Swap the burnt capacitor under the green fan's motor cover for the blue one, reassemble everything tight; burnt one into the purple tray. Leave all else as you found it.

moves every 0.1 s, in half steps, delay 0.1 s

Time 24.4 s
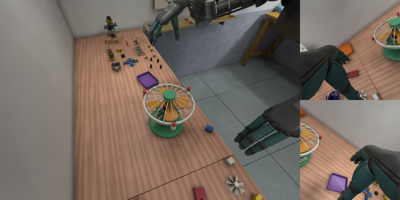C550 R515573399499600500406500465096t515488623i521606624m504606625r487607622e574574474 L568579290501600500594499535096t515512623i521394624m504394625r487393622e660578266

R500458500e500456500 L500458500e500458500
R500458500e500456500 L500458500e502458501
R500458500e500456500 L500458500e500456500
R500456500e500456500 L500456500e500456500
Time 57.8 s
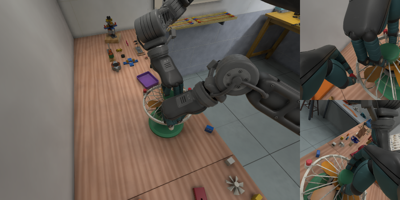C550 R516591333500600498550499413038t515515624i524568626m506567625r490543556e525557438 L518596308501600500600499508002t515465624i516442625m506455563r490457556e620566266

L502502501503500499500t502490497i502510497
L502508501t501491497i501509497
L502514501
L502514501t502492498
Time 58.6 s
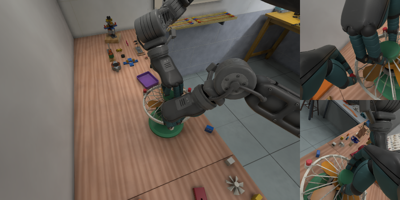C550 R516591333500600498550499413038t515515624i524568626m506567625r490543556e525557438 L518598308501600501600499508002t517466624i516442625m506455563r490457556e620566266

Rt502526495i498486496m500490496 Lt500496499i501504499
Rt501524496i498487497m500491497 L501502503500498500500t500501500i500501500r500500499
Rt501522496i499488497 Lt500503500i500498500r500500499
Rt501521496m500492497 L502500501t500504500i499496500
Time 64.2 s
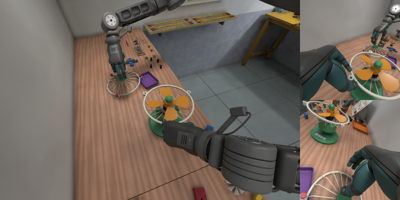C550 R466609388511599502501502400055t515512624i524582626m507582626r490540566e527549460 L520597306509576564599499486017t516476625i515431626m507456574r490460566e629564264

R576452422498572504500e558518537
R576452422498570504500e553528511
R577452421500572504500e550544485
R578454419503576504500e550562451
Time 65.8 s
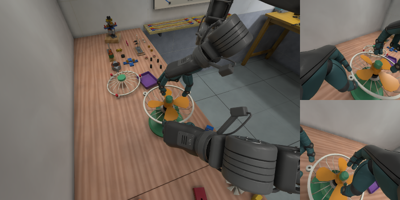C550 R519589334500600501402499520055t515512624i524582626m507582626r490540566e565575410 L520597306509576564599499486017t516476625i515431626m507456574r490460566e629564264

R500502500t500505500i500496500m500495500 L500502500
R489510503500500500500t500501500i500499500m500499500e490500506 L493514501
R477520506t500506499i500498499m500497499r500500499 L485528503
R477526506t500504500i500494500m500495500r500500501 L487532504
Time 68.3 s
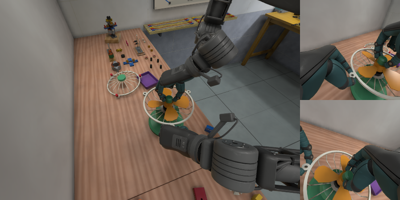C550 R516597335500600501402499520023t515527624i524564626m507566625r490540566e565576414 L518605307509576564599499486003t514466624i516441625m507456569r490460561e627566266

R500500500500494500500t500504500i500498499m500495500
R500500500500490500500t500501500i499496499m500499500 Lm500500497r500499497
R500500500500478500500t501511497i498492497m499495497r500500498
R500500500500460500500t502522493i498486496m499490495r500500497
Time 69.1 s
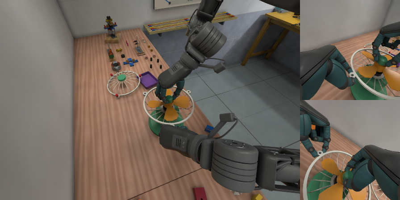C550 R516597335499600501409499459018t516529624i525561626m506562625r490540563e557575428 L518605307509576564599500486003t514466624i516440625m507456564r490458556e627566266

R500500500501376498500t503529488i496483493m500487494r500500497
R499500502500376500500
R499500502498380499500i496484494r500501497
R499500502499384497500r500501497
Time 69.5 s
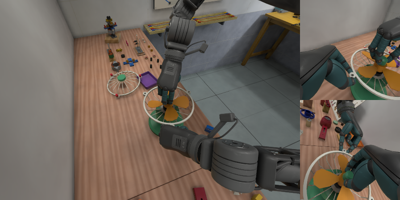C550 R516597334499600500474500403017t514529624i524561626m506562625r490540559e538564445 L518605307509576564599499486003t514466624i516440625m507456563r490458556e627566266

R499500502501386498500
R497500501501384498500e437462452
R497500501501380498500r500501499
R497500501501378498500
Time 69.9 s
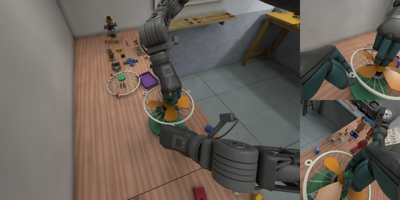C550 R516597334499600500561500421018t514530624i524561626m506563625r490541557e520552438 L518605307509576564599499486003t514466624i516440625m507456563r490458556e627566266

R498500499501376498500
R498500499502374501500
R500498500502374501500
R501498498502374501500e470442392
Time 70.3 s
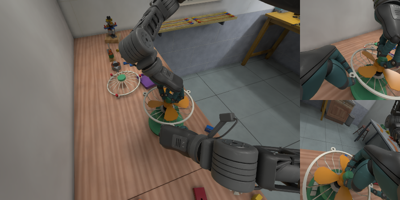C550 R516597334499600499599500486018t515530624i524562626m506563625r490542556e514547422 L518605307509576564599499486003t514466624i516440625m507456563r490458556e627566266

R501498498502374501500e458410397
R500500500502374501500e462394404
R498500499502406501500
R498498499504454502500e496466464 Lt504483495m500499499r500499500
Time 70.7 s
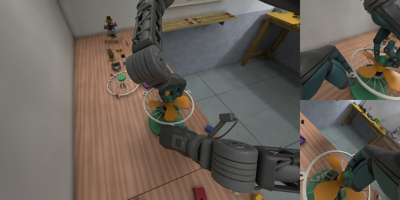C550 R516597334500600499574501567018t515529624i524561626m506562625r490542556e507532402 L518605307509576564599499486003t514466624i516440625m507456563r490458556e627566266

hold
R500500500502498501500t503525491i498485494m499489495r500501499
Rt503520493i498487495m499491496
Rt503519494i498488496
Rt501509498i498494499m500496499
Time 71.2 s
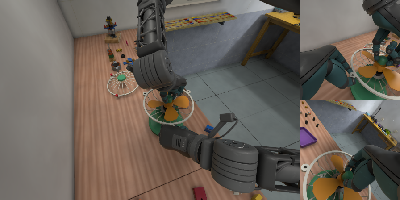C550 R516597334500600500567500575017t515529624i525561626m506562625r490543556e506528398 L518605307509576564599499486004t515466624i516441625m507455563r490457556e627566266

R500500500499504502500t499500500i499500500m501500500r500499501
R500500500499516502500t500498500i500502500m501503500
R500500500500536500500t500496500i500504500m500504500
R500500500500566500500t500494500i500509499m500507500r500499503
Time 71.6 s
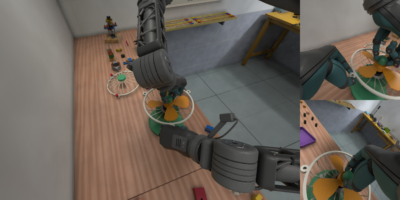C550 R516597334499600500570501572021t515527624i524563626m506564625r490542556e506528398 L518605307509576564599499486004t515466624i516441625m507455563r490457556e627566266

R499500502500598500500i499509499r500499505e492522572
R498500504498618499500t500498500i499505499m500503500r500499505
R499500502498624499500i500501500r500499506
R500500500500624500500t501501500r500499505e504520615
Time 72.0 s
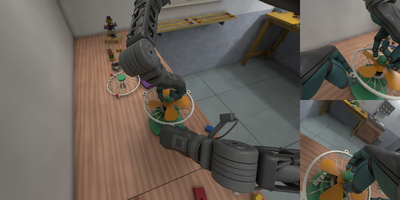C550 R516597334499600500600501506034t514522624i523572625m506570625r490541561e505534417 L518605307509576564599500486004t515466625i516441625m507455563r490457556e627566266

R500500500500624500500i500499500
R499500502498622499500i500499500r500500502
R500500500498614499500
R503500499498608499500e542536580
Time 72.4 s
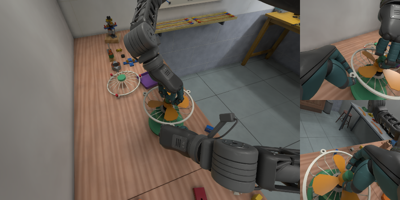C550 R516597334499600501576501435033t515523624i524571625m506570625r490540565e507536434 L518605307509576564599500486004t515466625i516441625m507455563r490457556e627566266

R504498497497604501500e572576562
R504500500497604501500e592596543
R500500500499606502500e587584523
R498500499500608500500
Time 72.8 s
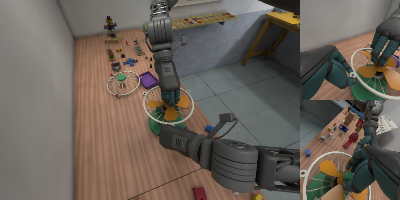C550 R516597334500600500512500401032t515523624i524570625m506570625r490540566e519548447 L518605307509576564599499486004t515466625i516441625m507455563r490457556e627566266

R498500499500614500500
R499500497501620503500
R499500497501624503500
R501498498501626503500
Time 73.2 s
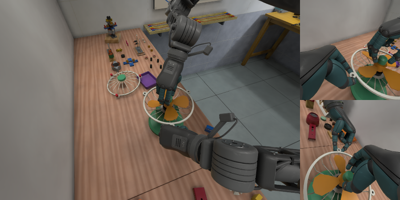C550 R516597334500600500437500422032t515523624i524570625m506570625r490540566e534562444 L518605307509576564599499486004t515466625i516441625m507455563r490457556e627566266

R500500500502626501500e574548387
R500500500502626501500
R500500500502596501500
R504498500502548501500
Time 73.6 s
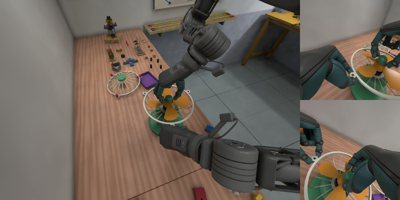C550 R515597334500600499400500509032t515523624i524570625m506570625r490540566e553574419 L518605307509576564599499486004t515466625i516441625m507455563r490457556e627566266

hold
hold
hold
hold
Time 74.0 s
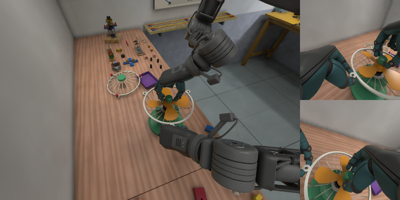C550 R516597335499600499402500521032t515523624i524570625m506570625r490540566e554574417 L518605307509576564599499486004t516466625i516441625m507455563r490457556e627566266

R499502502t500504500i500495500m500495500
R499502502503498499500
R499502502503496499500t500504500i500495500m500495500
R500500500500490500500t500503500i500495500m500495500
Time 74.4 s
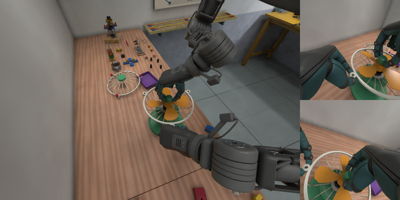C550 R516597335500600501402500519024t515527624i524566625m506565625r490540566e553574417 L518605307509576564599499486004t516466625i516441625m507455563r490457556e627566266

R500500500500476500500t500503500i500495500m500495500
R499500502500456500500t500501500i500495500m500500499e473492547
R500500500500422500500t500503499i499498499m500498499
R500500500500394500500t500511497i499496498m500495497r500500498
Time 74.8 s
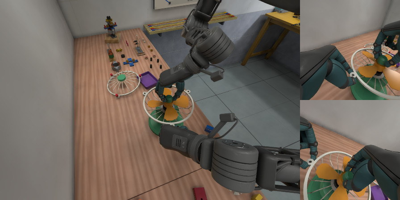C550 R516597335499600500401499487021t515527624i524562626m506564625r490540566e548572426 L518605307509576564599499486004t516466625i516441625m507455563r490457556e627566266

R502500501500378500500t501518495i499493497m500491497r500500497e428454609
R502500501499376497500t501519494i499491497m500491496
R499498502499374497500r500500497 Lt502482494i503517494
R500498500499376497500m499490496r500500497
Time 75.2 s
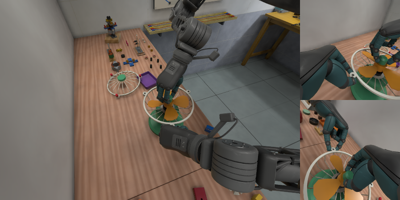C550 R516597335499600501437500423019t515529624i524562625m507563625r490540563e537565441 L518605307509576564599500486004t516466625i516441625m507455563r490457556e627566266

R499498502498384499500m499490497
R497498501498392499500r500500497
R498498499499396497500
R498498499499396497500i498491497m500490496r500501497
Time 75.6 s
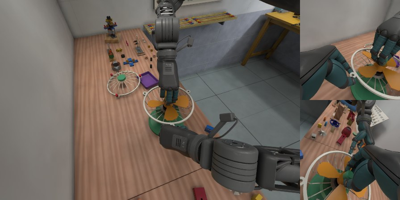C550 R516597335499600500512500401018t515530624i524562625m506563625r490540560e522551448 L518605307509576564599500486003t515466625i516440626m507455563r490457556e627566266

R498500499499392497500
R498500499500386500500
R498498499500378500500r500501499
R499498497500374500500
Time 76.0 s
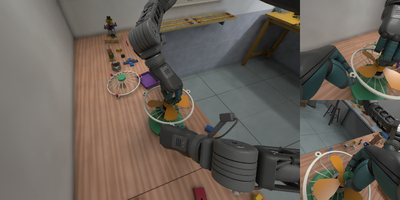C550 R516597335499600499578501438018t516529624i524562625m506563625r490541557e513544437 L518605308509576564599499486003t515466625i516440626m507455563r490457556e627566266

R499498497501374498500
R499498497502374501500r500501499
R501498498502374501500e485448391
R501498498502374501500e479426397
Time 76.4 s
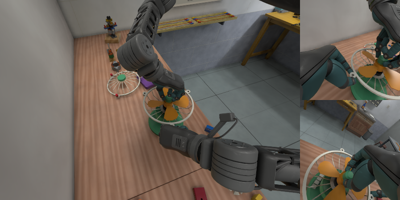C550 R516597334500600499595501532018t516529624i524562625m506562625r490543556e508537409 L518605307509576564599499486003t515466625i516440626m507455563r490457556e627566266

R499498497502390501500e483426415
R498498499502434501500
R498498499502474501500
Rm500492497
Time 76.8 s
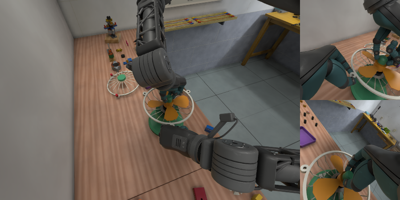C550 R516597334500600499567501574018t516529624i524562625m506563625r490543556e506527399 L518605307509576564599499486003t515466625i516440626m507455563r490457556e627566266

Rt500512497i499494499m500494498
hold
hold
hold
hold
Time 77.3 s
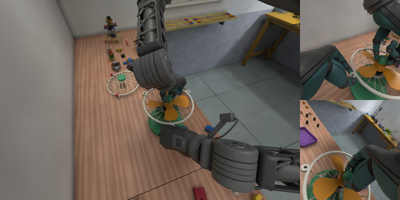C550 R516597334500600499566500575019t516529624i524562626m507563625r490543556e506527398 L518605307509576564599499486003t515466625i516440626m507455563r490457556e627566266

R498498499500502500500t500508498i499496498m500496498
R498498499500508500500t500502500i500499500m500499500
R500500500500526500500t500498500i500502500m500501500
R500500500500546500500t500496500i500504500m500503500
R500500500500578500500t500494500i500508500m500506500r500500501e491512552
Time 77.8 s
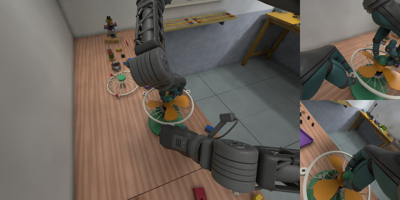C550 R516597334500600500578500562023t515527624i524564626m507565626r490543556e506529401 L518605307509576564599499486003t515466625i516440626m507455563r490457556e627566266

R500500500500606500500m500506500r500499505
R499500502500622500500t500498500i500504500m500504500r500497506
R501502503500626500500r500497507e499524614
R499500502500626500500t500501500r500499505
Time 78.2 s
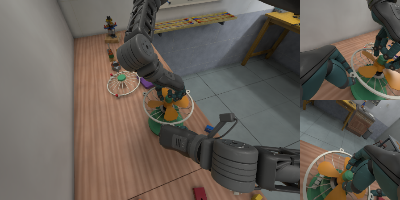C550 R516597334499600500600501498033t515522624i524571626m507571626r490541561e504532413 L518605307509576564599500486003t515466624i516440626m507455563r490457556e627566266

R499500502498624499500r500500504
R502500501498616499500
R503500499498610499500
R504498497497604501500e537532571
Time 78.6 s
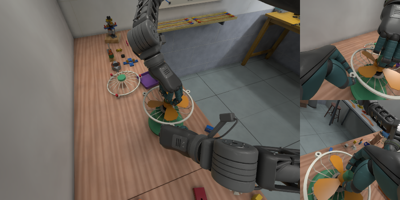C550 R515597334500600501565501424033t515523624i524571626m507571626r490540566e506535436 L518605307509576564599500486003t515466624i516440626m507455563r490457556e627566266

R504498497497602501500e567574557
R504500500498602499500e591598538
R500502500500604500500
R497502501500606500500e576574497
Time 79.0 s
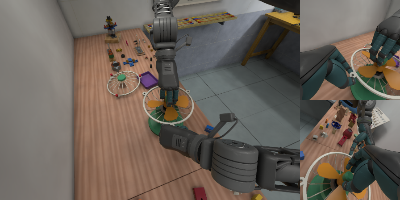C550 R516597334500600500488500401032t515523624i524571626m507571626r490540566e522550448 L518605307509576564599499486003t515466624i516440626m507455563r490457556e627566266

R498500499501612503500
R501500498501620503500
R501500498501624503500
R498500499500626500500e574560401
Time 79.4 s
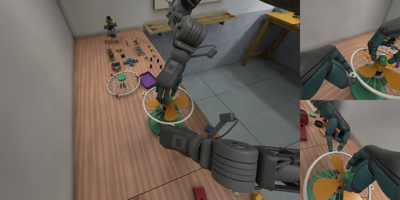C550 R515596334500600499419500441032t515523624i524571626m507571626r490540566e537565439 L518605307509576564599499486003t515466624i516440626m507455563r490457556e627566266

R500500500502626501500
R500500500502624501500
R504500500502586501500e543518412
R504500502503540499500
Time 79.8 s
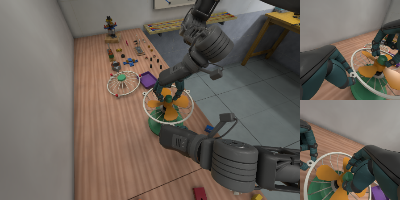C550 R515596334500600498401500512032t515523624i524571626m507571626r490540566e548572422 L518605307509576564599499486003t515466625i516440626m507455563r490457556e627566266

hold
hold
hold
hold
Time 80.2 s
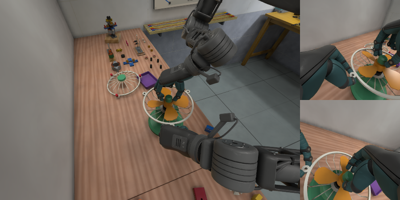C550 R516597335500600500402500520032t515523624i524571626m507571626r490540566e550573417 L518605307509576564599499486003t515466624i516440626m507455563r490457556e627566266

hold
R503502499
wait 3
R499500502t500504500i500494500m500494500
R498502504502498501500
